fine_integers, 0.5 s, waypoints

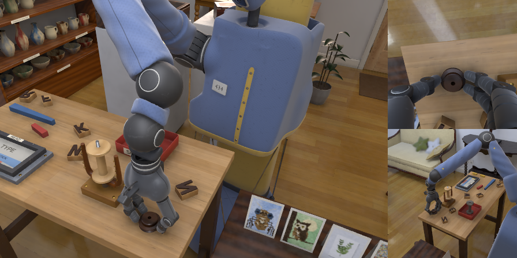R 713 68 22, 0 0 -100, -2 -100 0, 47, tips 0 -35 177, 15 33 178, -15 34 178. Base. Camera 1063 384 646, -69 -41 -60, -54 84 4
71286,6760,2235,-31407,381,-10,4683,0,-3545,17702,1517,3349,17819,-1517,3427,17805,0,0,0

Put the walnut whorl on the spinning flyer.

71286,6760,4235,-31411,371,23,2936,0,-2329,17390,1517,2405,17597,-1517,2497,17602,2,5,6
